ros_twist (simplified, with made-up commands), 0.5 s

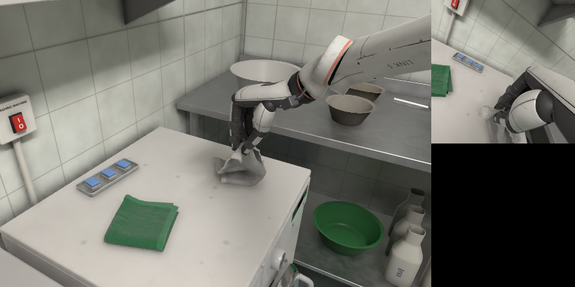R 638 157 155, 14 14 -98, 81 55 20, 0, tips 23 57 177, 30 78 180, 6 71 179, -18 70 172, -40 73 155. Camera -22 363 546, 85 -18 -49, -19 -98 2

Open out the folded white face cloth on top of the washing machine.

twist: {linear: {x: -0.085, y: -0.020, z: -0.065}, angular: {x: -0.08, y: -0.03, z: 0.13}}
gripper: {position: 0.000}
thumb: {thumb_x: 0.000, thumb_y: 0.000, thumb_z: 0.000}
index: {index_x: 0.000, index_y: 0.000, index_z: 0.000}
middle: {middle_x: 0.000, middle_y: 0.000, middle_z: 0.000}
ring: {ring_x: 0.000, ring_y: 0.000, ring_z: 0.000}
little: {little_x: 0.000, little_y: 0.000, little_z: 0.000}
